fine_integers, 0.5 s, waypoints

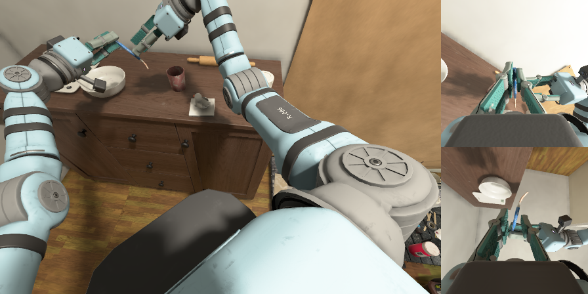R 618 -189 229, 51 63 -59, -80 60 -6, 25. L 660 -132 246, 50 -86 -7, -57 -39 73, 5. Camera 77 -44 496, 45 -35 -82, -61 -79 0
61846,-18886,22886,-10305,19853,4499,2463,65968,-13165,24644,17192,-1941,9699,533

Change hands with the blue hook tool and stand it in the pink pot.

61809,-21516,19112,-13828,18807,-289,9419,65568,-13194,24922,17330,-2672,10054,0
